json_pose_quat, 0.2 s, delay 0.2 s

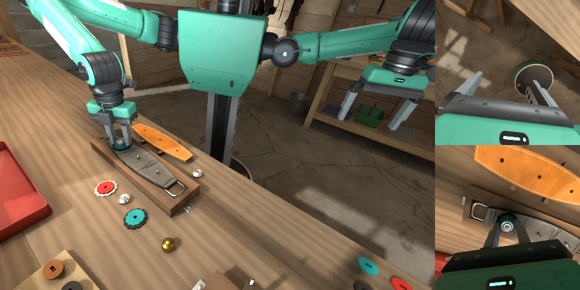R 546 -169 64, -1 0 -100, -15 99 0, 35. L 414 474 216, 0 0 -100, 0 -100 0, 110. Base. Camera 938 207 430, -78 -16 -60, -27 96 8
{"right": {"position": [0.546, -0.169, 0.064], "rotation": [0.004, 0.074, -0.997, -0.001], "gripper": 0.035}, "left": {"position": [0.414, 0.474, 0.216], "rotation": [0.001, 1.000, 0.000, -0.001], "gripper": 0.110}, "base": [0.000, 0.000, 0.000]}

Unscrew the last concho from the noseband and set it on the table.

{"right": {"position": [0.546, -0.170, 0.065], "rotation": [0.005, -0.404, -0.915, 0.001]}, "left": {"rotation": [0.000, 1.000, 0.000, -0.001]}}
